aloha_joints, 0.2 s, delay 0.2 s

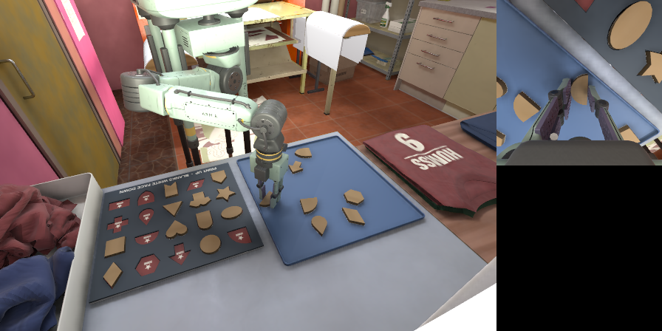R joints 67 105 -89 109 104 -87 103, 687 -95 27, 0 0 -100, -88 -48 0, 28. Torso joints 596. Base. Camera 1099 -360 558, -68 34 -65, 49 87 -5
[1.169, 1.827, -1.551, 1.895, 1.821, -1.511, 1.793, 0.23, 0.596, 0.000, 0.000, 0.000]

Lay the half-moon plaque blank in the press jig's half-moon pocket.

[1.176, 1.844, -1.517, 1.884, 1.848, -1.540, 1.783, 0.18, 0.596, 0.000, 0.000, 0.000]
